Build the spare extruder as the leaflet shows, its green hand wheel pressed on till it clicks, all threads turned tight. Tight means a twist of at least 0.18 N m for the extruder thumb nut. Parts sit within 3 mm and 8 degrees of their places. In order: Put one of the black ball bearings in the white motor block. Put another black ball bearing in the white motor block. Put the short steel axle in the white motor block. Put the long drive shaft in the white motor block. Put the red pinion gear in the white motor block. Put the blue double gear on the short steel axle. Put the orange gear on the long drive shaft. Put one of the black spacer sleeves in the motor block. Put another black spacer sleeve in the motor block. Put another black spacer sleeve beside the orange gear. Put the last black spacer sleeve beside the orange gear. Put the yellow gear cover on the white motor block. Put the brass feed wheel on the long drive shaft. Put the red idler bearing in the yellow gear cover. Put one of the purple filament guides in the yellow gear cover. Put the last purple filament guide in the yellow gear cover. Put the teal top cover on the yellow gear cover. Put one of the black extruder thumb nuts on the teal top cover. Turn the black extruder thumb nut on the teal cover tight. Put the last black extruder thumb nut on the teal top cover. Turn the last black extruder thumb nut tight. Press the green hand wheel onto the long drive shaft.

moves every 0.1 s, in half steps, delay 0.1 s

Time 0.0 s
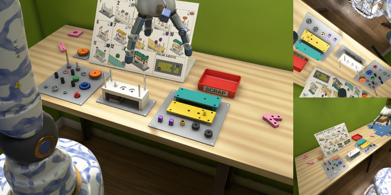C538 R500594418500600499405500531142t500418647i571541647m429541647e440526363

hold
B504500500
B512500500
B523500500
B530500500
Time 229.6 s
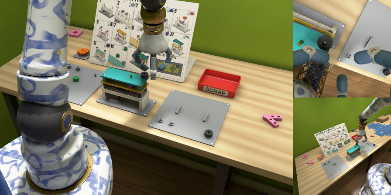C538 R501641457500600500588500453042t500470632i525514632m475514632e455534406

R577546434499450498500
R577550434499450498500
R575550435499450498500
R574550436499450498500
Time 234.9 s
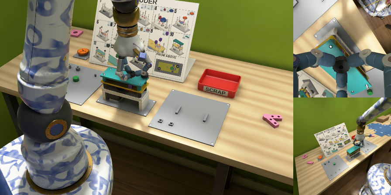C538 R480641457501600500400501497020t500481632i515508632m485508631e457530394

R425492542498408501500
R427498541500412500500
R437512535501430502500e518512527
R452524526501454502500
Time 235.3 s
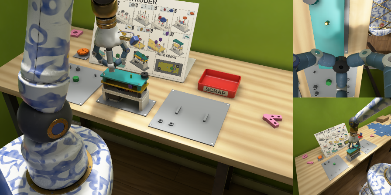C538 R464639465502600500423501437020t500481632i515508632m485508631e457531397

R476526514501478502500
R491522505
R500516500
R502510499
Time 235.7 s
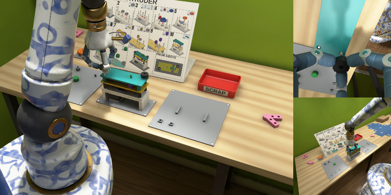C538 R457643469501600500438501421020t500481632i515508632m485508631e460533402

hold
hold
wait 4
R501502502
R503506501498500501500
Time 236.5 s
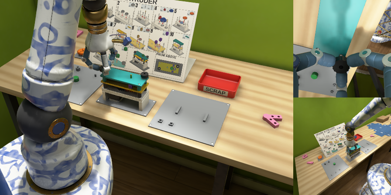C538 R458645469501600500438501422020t500481632i515508632m485508631e461534402

R503508501
R502508499
R500506500
R500508500
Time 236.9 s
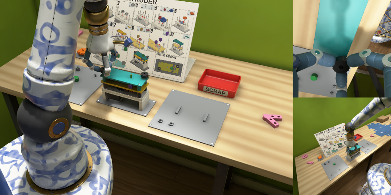C538 R458646469500600500438500422020t500481632i515508632m485508631e462534404

R500508500
R500508500
R500506500
hold
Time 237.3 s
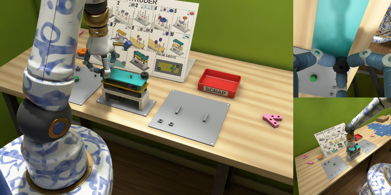C538 R458648469500600500438500422020t500481631i515508632m485508631e462535404

R500500500
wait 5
R503500501500514500500t500506496i491495494m508495495
R504502502500532500500t500507496i490494493m510494494
R504502502500566500500t500508496
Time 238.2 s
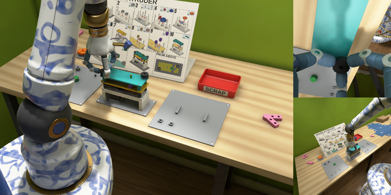C538 R458648469500600500435500424020t500481631i515508632m485508631e462535405

R504502502500596500500t500507496
R504502502500612500500m510493493
R503502501501616502500
R503502501503616501500
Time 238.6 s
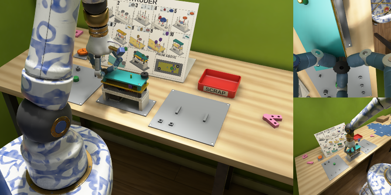C538 R458648469500600499404500473020t500481631i515508631m485509631e459534405

R503502501500616500500
R503500501500618500500
R503500501500618500500
R503502501500616500500
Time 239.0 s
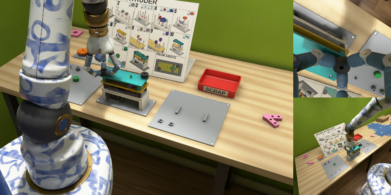C538 R458648469500600500415500553020t500481631i515508631m485509631e455534406

R503502501501616502500
R503500501501616502500
R502500499500618500500
R502502499500618500500
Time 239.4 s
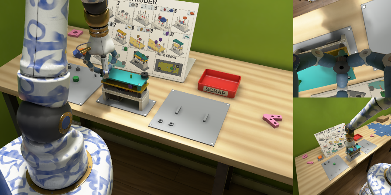C538 R458648469500600500481500598020t500481631i516508631m485509631e451533406

R502502499500616500500
R502500499501616502500
R500502500500616500500
R500502500500616500500
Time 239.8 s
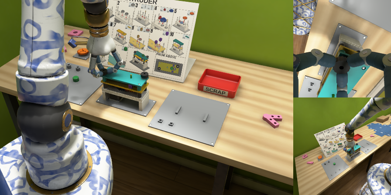C538 R458648469500600499560500580020t500481631i516508631m485509631e448533407

R500502500500616500500
R500502500501616502500
R500502500500616500500
R498502501500614500500
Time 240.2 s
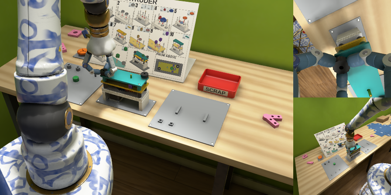C538 R458648469500600499600500509020t500481631i515508631m485508631e445533408

R498502501500614500500
R498502501500614500500
R498502501500614500500
R499502503500616500500
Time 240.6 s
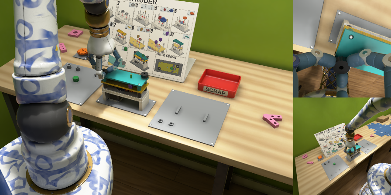C538 R458648469500600499575499434020t500481631i515508631m485508631e442533408

R499502503500608500500
R499502503500570500500
hold
R499502503502504499500
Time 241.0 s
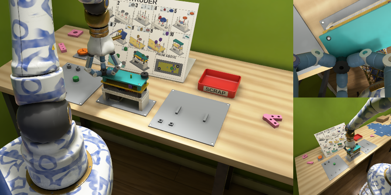C538 R458648469500600499514499401020t500481631i515508631m485509631e439534409

hold
Rt500507497i489494493m509492494
R500500500500500500500
hold
